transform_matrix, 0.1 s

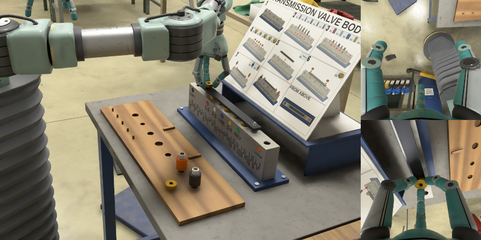R 584 -372 136, 0 0 -100, -29 96 0, 20, tips 0 -18 145, 15 9 145, -16 9 145. L 439 110 280, 0 0 -100, 0 -100 0, 142, tips 0 82 147, 71 -41 147, -71 -41 147. Base. Camera -411 -1007 644, 71 52 -48, 61 -79 4
right matrix: -0.957 -0.289 0.003 0.584 -0.289 0.957 0.002 -0.372 -0.004 0.001 -1.000 0.136; gripper: 0.020; thumb: 0.000 -0.018 0.145; index: 0.015 0.009 0.145; middle: -0.016 0.009 0.145
left matrix: 1.000 0.001 -0.002 0.439 0.001 -1.000 0.002 0.110 -0.002 -0.002 -1.000 0.280; gripper: 0.142; thumb: 0.000 0.082 0.147; index: 0.071 -0.041 0.147; middle: -0.071 -0.041 0.147
base: 0.000 0.000 0.000

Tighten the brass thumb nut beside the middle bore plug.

right matrix: -0.979 -0.206 -0.005 0.583 -0.206 0.979 -0.003 -0.372 0.005 -0.002 -1.000 0.136; gripper: 0.005; thumb: 0.000 0.006 0.131; index: -0.015 -0.007 0.122; middle: 0.012 -0.008 0.124
left matrix: 1.000 0.001 -0.003 0.439 0.001 -1.000 0.003 0.110 -0.003 -0.003 -1.000 0.281
